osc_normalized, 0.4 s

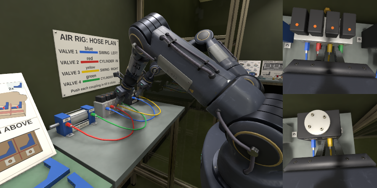R 652 -273 62, 53 0 -85, 0 -100 0, 25. L 652 -49 61, 53 -1 -85, -1 -100 0, 25. Base. Camera 141 531 320, 50 -83 -26, -85 -52 1

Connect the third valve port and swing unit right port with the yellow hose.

[-0.204, -0.022, 0.270, 0.005, -0.009, 0.000, 0.43, -0.205, 0.026, 0.266, 0.003, -0.012, 0.001, 0.43, 0.000, 0.000, 0.000]
